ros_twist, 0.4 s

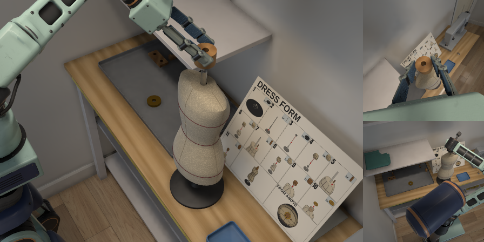R 493 -238 545, 56 -45 -69, -63 -78 0, 48. Base. Camera 22 -837 1168, 38 54 -75, 83 -56 1

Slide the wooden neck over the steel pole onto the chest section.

twist: {linear: {x: 0.000, y: 0.000, z: -0.046}, angular: {x: 0.00, y: 0.00, z: 0.00}}
gripper: {position: 0.038}
cmd_vel: {linear: {x: 0.000, y: 0.000}, angular: {z: 0.000}}
